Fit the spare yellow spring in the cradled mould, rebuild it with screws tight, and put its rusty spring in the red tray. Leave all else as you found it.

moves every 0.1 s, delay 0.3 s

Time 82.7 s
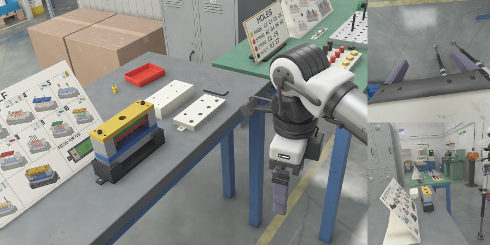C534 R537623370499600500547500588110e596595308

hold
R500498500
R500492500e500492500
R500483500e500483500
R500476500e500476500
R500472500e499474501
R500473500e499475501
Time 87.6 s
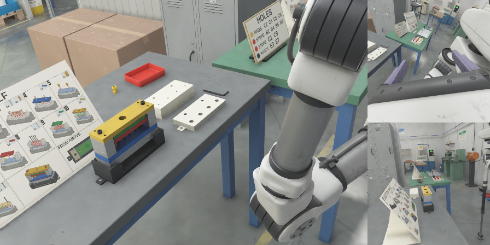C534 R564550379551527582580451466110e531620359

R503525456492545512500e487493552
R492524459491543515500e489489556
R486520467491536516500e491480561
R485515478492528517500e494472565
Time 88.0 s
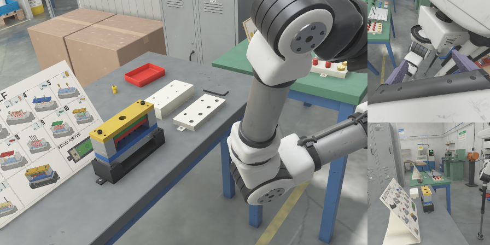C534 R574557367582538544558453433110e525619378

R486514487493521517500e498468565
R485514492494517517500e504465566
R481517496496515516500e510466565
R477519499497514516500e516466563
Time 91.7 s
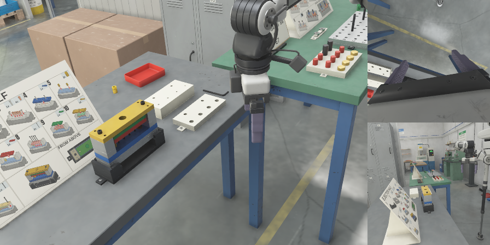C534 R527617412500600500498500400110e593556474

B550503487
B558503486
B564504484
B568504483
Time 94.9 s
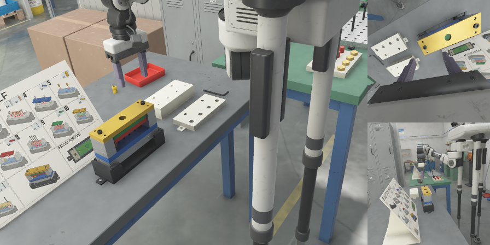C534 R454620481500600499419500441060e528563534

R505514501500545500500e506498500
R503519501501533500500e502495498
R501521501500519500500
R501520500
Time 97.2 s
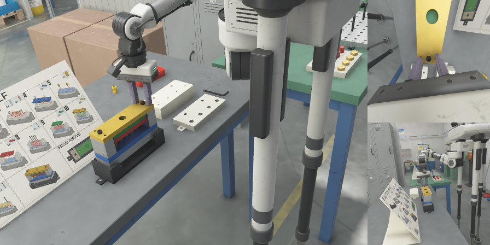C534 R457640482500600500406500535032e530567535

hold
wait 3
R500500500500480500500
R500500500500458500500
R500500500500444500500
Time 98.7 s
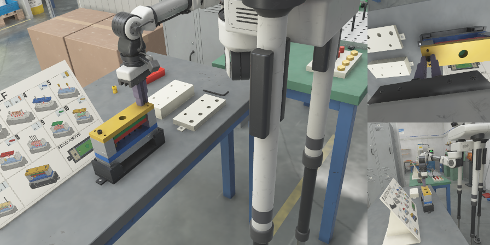C534 R457639482500600500456500410012e529577538

R500500501500436500500
R500500501500436500500e498516501
R500500501500436500500
R500500501500436499500
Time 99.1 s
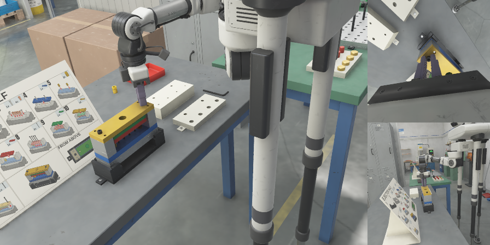C534 R457639482500600500543500410012e528583538

R500500501500436499500
R500500501500436500500
R500500501500436500500
R500500501500436500500e500503500
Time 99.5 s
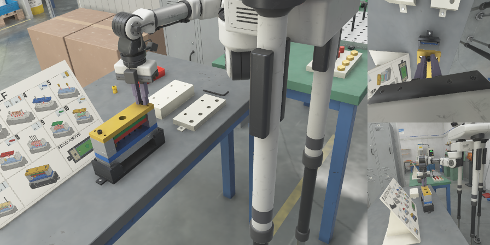C534 R457639482500600500594500467012e527589539

R500500501500436500500e502493500
R500500501500437500500
R500500501501437500500
R500500501501441500500
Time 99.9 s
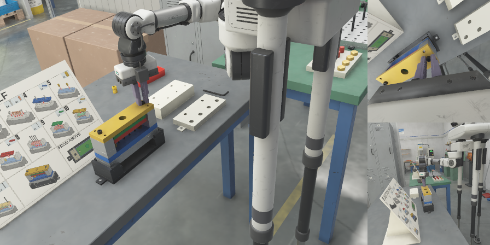C534 R457639482500600500578500562012e527592539

R500500501500448500510
R500500501500467500509
hold
R500500501501498500500
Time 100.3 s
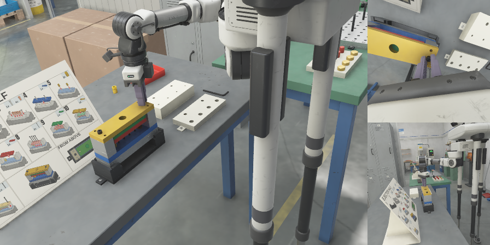C534 R458639482500600500505500600012e527592539

R500500500501503500500
R500500499500520500500
R500500500500540500500
R500500500500555500500
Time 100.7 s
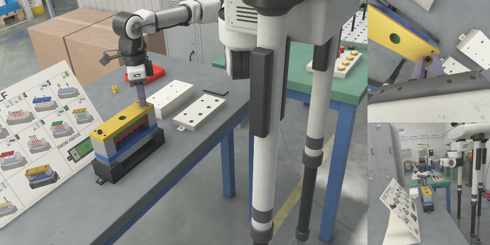C534 R458639482500600500485500599021e527594539

R500500500500561500500
R500500500500564500500
R500500500500564501500e503492500
R500500500500564501500
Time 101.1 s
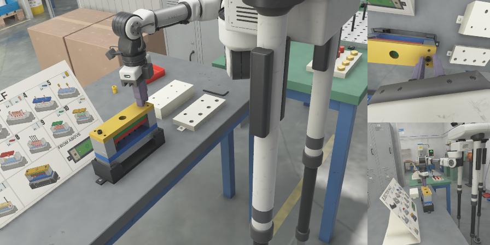C534 R458639482500600501542499591021e527591539

R500500500500564501500
R500500500500564500500
R500500500500564500500
R500500500500564501500
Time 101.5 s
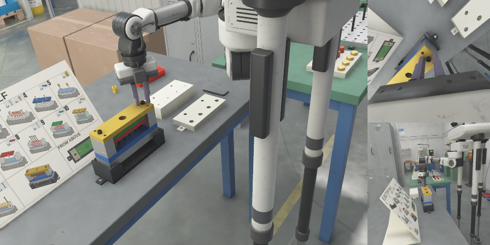C534 R457639482500600501597500524021e528587539

R500500500500564501500
R500500500500564501500
R500500500500564500500
R500500500500564500500e502487498
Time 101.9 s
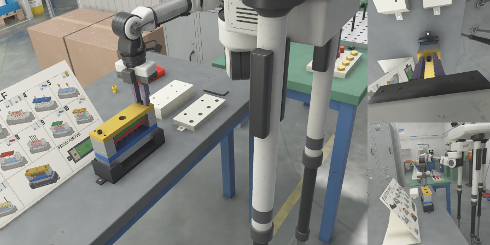C534 R457639482500600501579500439021e528580538

R500500500500564501500
R500500500500564501500
R500500500500564500500
R500500500500564500500
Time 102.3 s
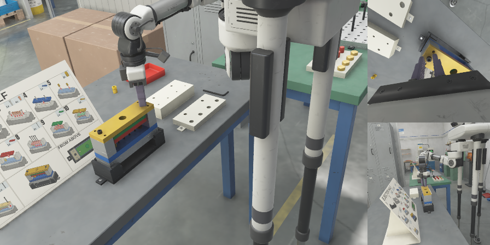C534 R457639482500600500502500400021e529574537

R500500500500564501500e502484495
R500500500500564501500e501500500
R500500500500563500479e499503501
R500500500500559500500
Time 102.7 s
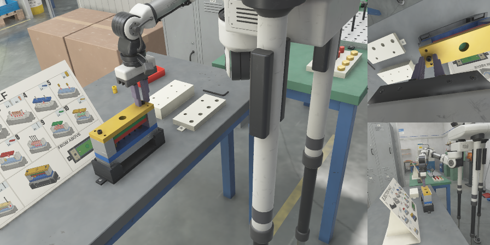C534 R457639482500600500423500436021e529567535

R500500499500552500500
R500500499500532500500
R500500500500513500500
hold
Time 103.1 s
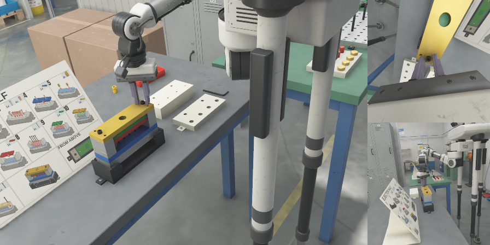C534 R457639482500600500401500516016e529565534

hold
hold
hold
R500500500500479500500
R500500500500458500500
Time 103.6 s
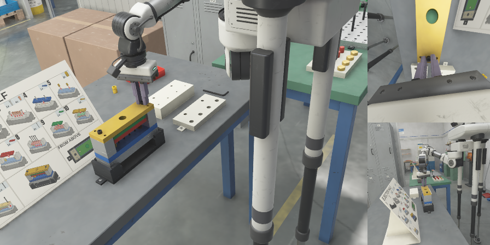C534 R458639482500600500406500535011e530562533

R500500500500444500500e499521507
R500500500500440500500
R500500500500437499500
R500500500500436499500
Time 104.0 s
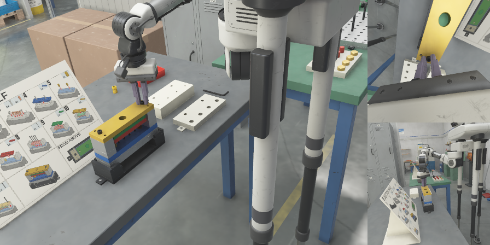C534 R457639482500600501400500498011e530564534

R500500500500436499500
R501500500500436499500e500519505
R501500500500436499500
R501500500500436499500
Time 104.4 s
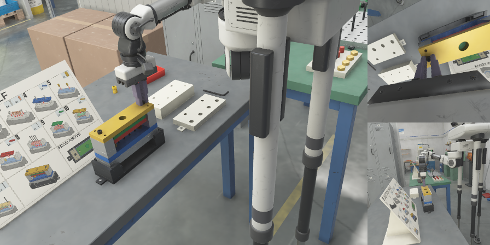C534 R457639482500600501429500429011e529572536

R501500500500436499500
R501500501500436499500
R501500501500436499500
R501500501500436500500
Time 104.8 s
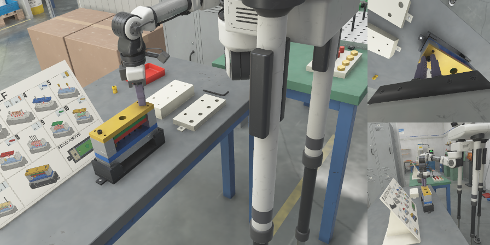C534 R457639482500600500522500402011e528579538

R501500501500436500500e499515501
R501500501500436499500
R500500502500436499500
R500500502500436499500
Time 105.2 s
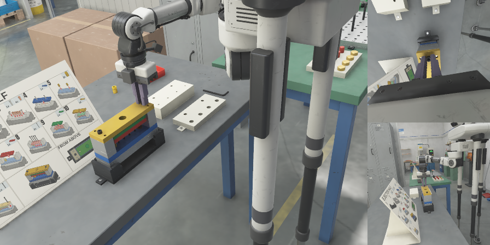C534 R457639482500600500590500457011e528584539

R500500502501437500500
R500500502501437500500
R500500501501436500500e499502500
R499500501500436500500e501493500
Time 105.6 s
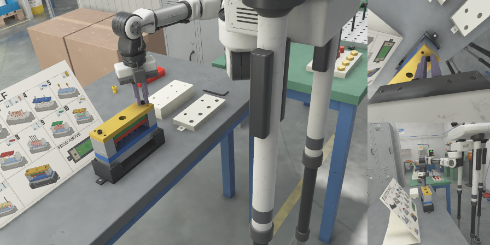C534 R458639482500600499594500533012e527590539

R499500501500440500500
R499500501501448500510
R499500501501468500500
R499500501500487500500
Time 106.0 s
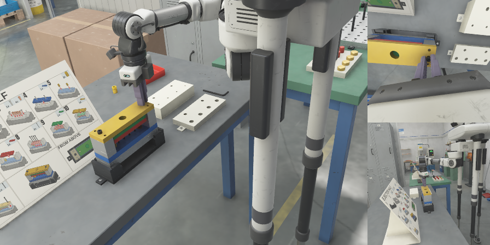C534 R458639482500600500523500597011e527591539

hold
hold
hold
R500500500500504500500
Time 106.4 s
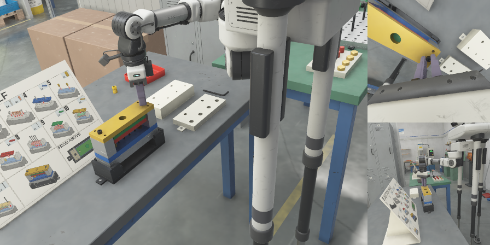C534 R457639482500600500485500599020e527592539

R500500500500521500500
R500500500500540500500
R500500500501554500500
R500500500501560501500
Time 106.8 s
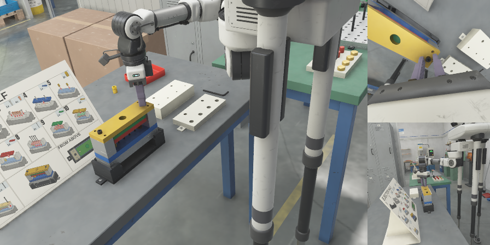C534 R457639482500600500489500599021e527592539

R500500499500563501500
R501500500500564501500
R501500500500564500500
R500500500500564500500
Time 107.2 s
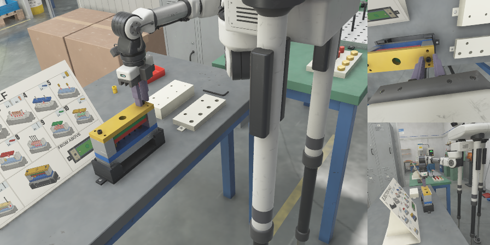C534 R457639482500600501560499580021e527587539

R499500500499564501500
R500500500500564501500e502489498
R500500500500564500500
R500500500500564500500
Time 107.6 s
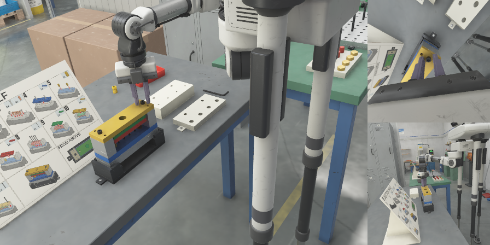C534 R458639482500600501599500514021e528581538

R500500500500564501500
R500500500500564501500
R500500500500564500500
R500500500500564500500
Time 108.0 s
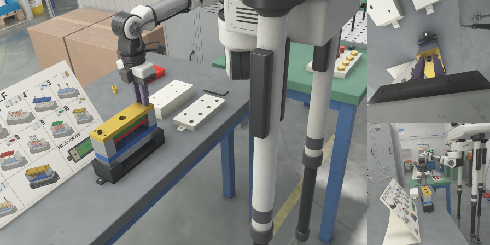C534 R457639482500600500564500423021e529576537

R500500500500564500500
R500499500500564501500e502484495
R500500500500564501500e501500500
R500500500500564500500e500502501
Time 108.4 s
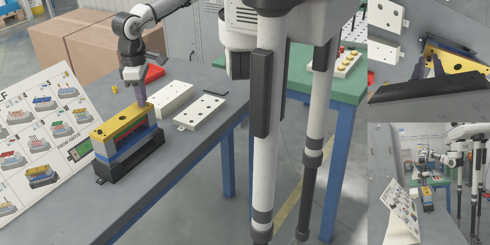C534 R457639482500600500480500402021e529568535

R500500500500564500500e499502500
R500500500500563500479e499502500
R500500499500559500500
R500500500500552500500e500491497
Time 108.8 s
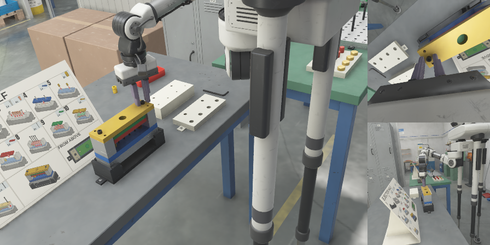C534 R457639482500600500417500445021e530566535

R500500500500533500500
hold
R500500500500502500500
hold
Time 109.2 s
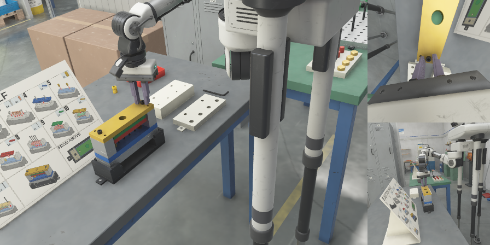C534 R457639482500600500405500530013e529564534

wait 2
R500500500500480500500
R500500500500459500500
R500500500500444500500
R500500500500439500500
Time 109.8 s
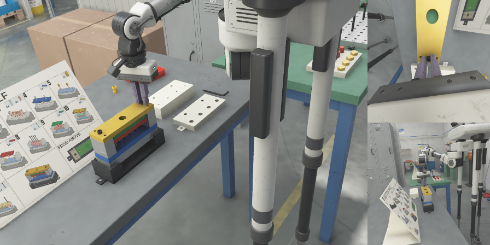C534 R458639482500600500406500535012e530563534

R500500500500436500500e499521506
R500500500500436500500
R500500500500436499500
R500500500500436499500
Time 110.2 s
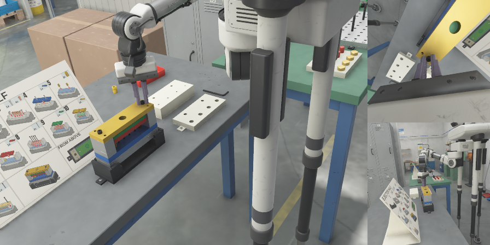C534 R457639482500600500406500467012e529569536

R501500500500436500500
R501500500500436500500e499518503
R501500501500436499500
R501500501500436499500
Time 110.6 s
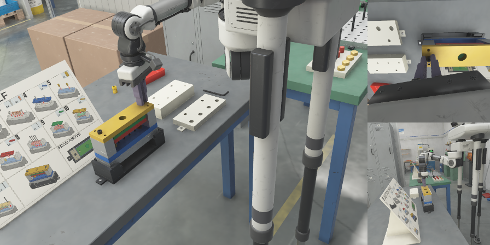C534 R457639482500600500467500406012e529576537

R501500501500436499500
R501500501500436500500
R500500501500436500500
R500500501500437499500e497514501
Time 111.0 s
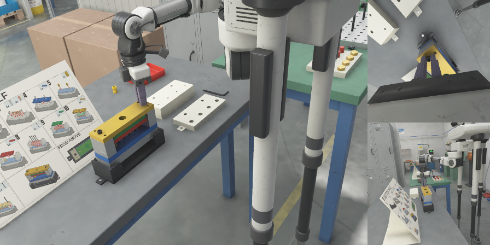C534 R457639482500600500553500415012e528583538

R500500501501437499500
R500500502501436500500
R500500502500436500500
R500500502500436500500
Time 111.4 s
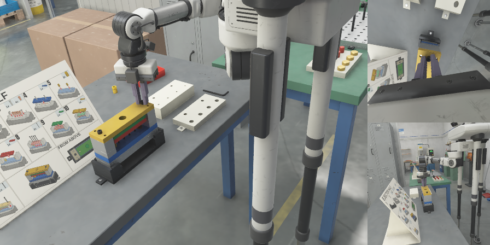C534 R457639482500600500599500489012e527588539

R500500501501436500500e499494499
R500500501501437500500
R500500501500441500500
R499500501500448499510
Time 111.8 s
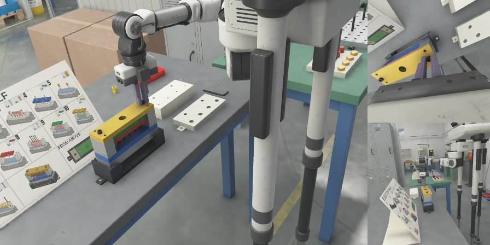C534 R458639482500600499571500570012e527593539

R499500501501467500500
hold
R500500501500498500500
hold
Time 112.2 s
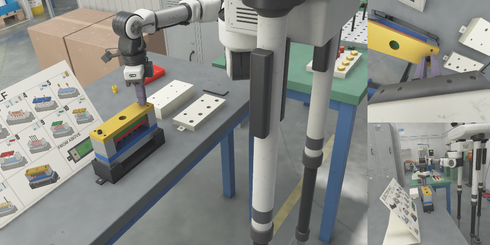C534 R458639482500600500497500600012e527593539

R500500500
R500500500500504500500
R500500500500520500500
R500500500500540500500
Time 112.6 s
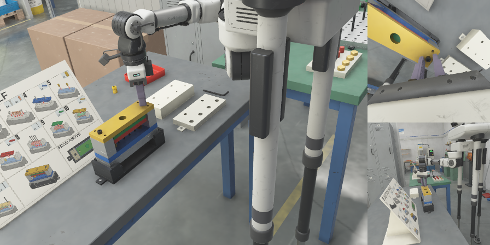C534 R458639482500600500485500599022e527593539

R500500500500555501500
R500500500501561501500
R500500499500563500500
R500500499500564500500
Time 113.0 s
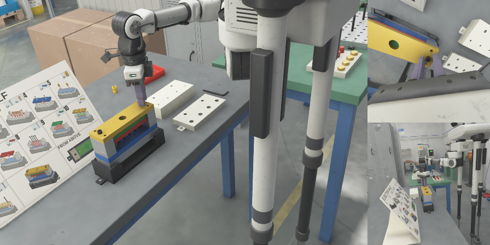C534 R458639482500600500503500600022e527592539

R500500500500564500500
R500500500500564500500
R500500500500564501500
R500500500500564501500
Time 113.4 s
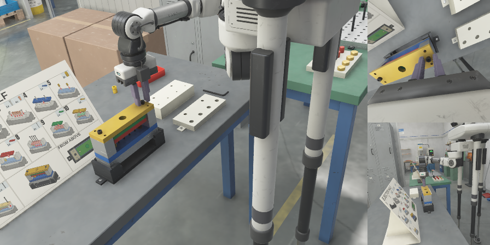C534 R457639482500600500584500555022e528586539

R500500500500564501500
R500500500500564500500
R500500500500564500500
R500500500500564501500
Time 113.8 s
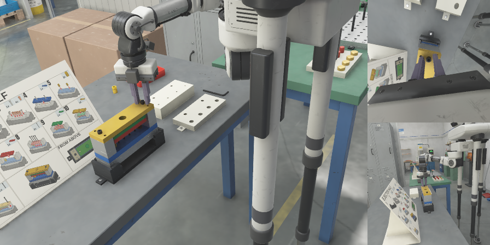C534 R458639482500600500598500480022e528580538

R500500500500564501500e503486497
R500500500500564500500
R499500500500564500500
R500500500500564500500
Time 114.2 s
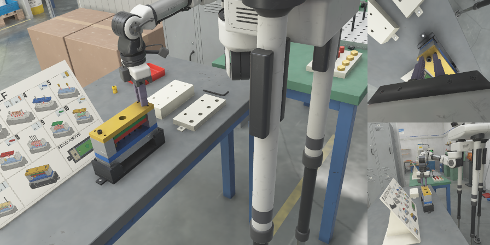C534 R457639482500600500545500411022e529573537

R500500500500564501500e502496499
R500500500500564501500e501503501
R500500500500564500500
R500500500500563500479e499500500
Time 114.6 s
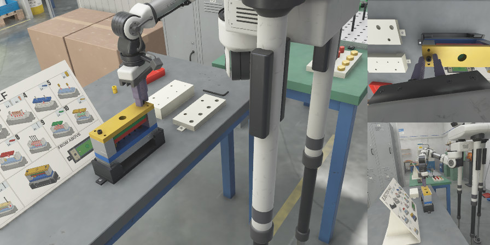C534 R457639482500600500458500409022e529566535

R500500500500559500500e500503501
R500500500500552500500
R500500500500533500500
hold
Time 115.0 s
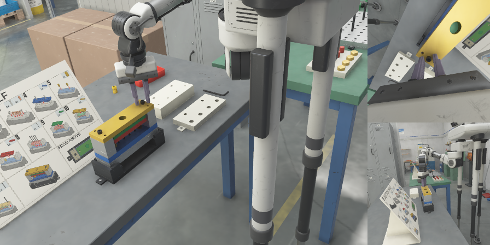C534 R457639482500600500401500486022e530565534

hold
hold
hold
hold
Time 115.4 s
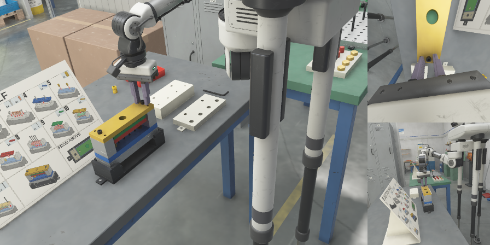C534 R457639482500600500406500535022e530564534

R500500500500480500500
R500500500500459500500e499515505
R500500500500444500500
R500500500500439500500
